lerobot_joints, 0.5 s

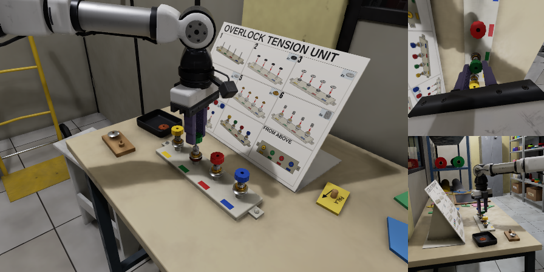R joints -52 94 94 90 86 85 -146, 794 71 90, 0 -1 -100, -95 -32 0, 28. Torso joints 597. Camera 478 -342 417, 54 65 -54, 78 -62 3
{"j1.pos": -52.4, "j2.pos": 93.9, "j3.pos": 94.4, "j4.pos": 90.2, "j5.pos": 85.7, "j6.pos": 85.3, "j7.pos": -146.3, "grip.pos": 25, "t1.pos": 597.3}

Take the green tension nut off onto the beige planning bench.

{"j1.pos": -57.5, "j2.pos": 95.6, "j3.pos": 93.6, "j4.pos": 104.6, "j5.pos": 85.1, "j6.pos": 85.0, "j7.pos": -153.3, "grip.pos": 20, "t1.pos": 597.2}
